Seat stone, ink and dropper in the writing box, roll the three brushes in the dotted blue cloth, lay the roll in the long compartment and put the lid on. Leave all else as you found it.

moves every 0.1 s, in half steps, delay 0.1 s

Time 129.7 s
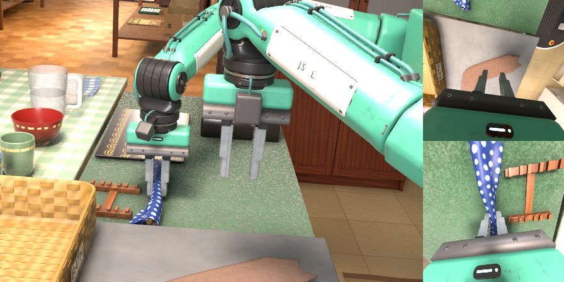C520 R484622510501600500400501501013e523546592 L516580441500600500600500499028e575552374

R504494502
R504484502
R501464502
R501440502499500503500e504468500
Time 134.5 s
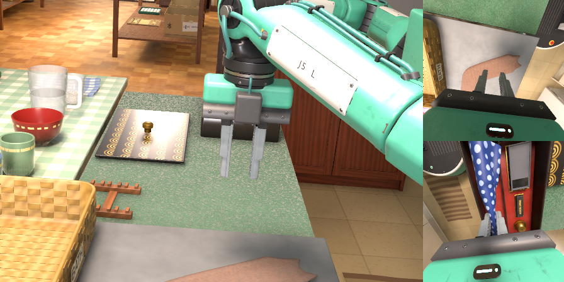C520 R538602639500600500400500501013e618559687 L516579441500600500600500499028e575552374

R503574501
R503556501
R502540499
R502528499
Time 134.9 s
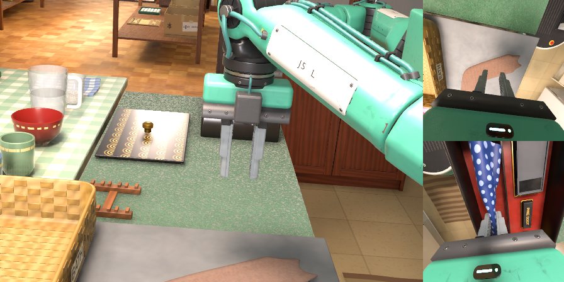C520 R538616639500600500400500500013e619560687 L516579441500600500600500499028e575552374

R502514499
hold
hold
hold
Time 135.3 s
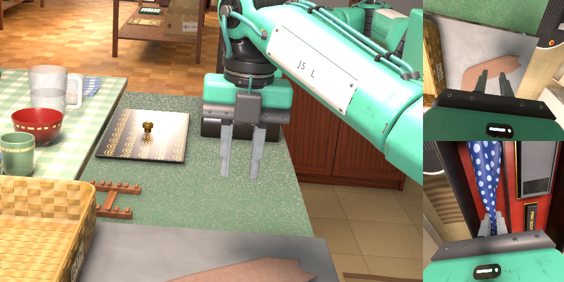C520 R538620639500600500400500500013e618560687 L516579441500600500600500499028e575552374

hold
hold
hold
hold
